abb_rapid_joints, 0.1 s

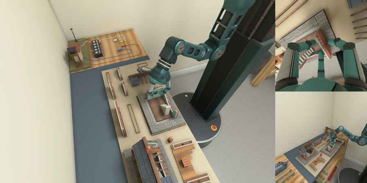R joints 1 -1 122 15 -77 158, 442 20 97, 11 -1 -99, -92 -38 -9, 40, tips 0 -27 153, 27 16 153, -23 13 152. Torso joints 724. Base. Camera 707 403 705, -24 -55 -80, -90 44 -4
MoveAbsJ [1.1,-0.9,121.5,15.0,-77.5,157.8], vmax, fine, tool0;
g_MoveTo 40.1;
Set_thumb [0.0,-27.0,152.5];
Set_index [27.2,15.7,152.7];
Set_middle [-23.1,13.3,152.4];
Set_torso [723.6];
Set_base [0.0,0.0,0.0];

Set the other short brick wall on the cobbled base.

g_MoveTo 37.6;
Set_thumb [0.0,-26.9,152.6];
Set_index [23.5,13.5,152.7];
Set_middle [-22.9,13.2,152.5];
Set_base [-0.1,0.0,0.0];
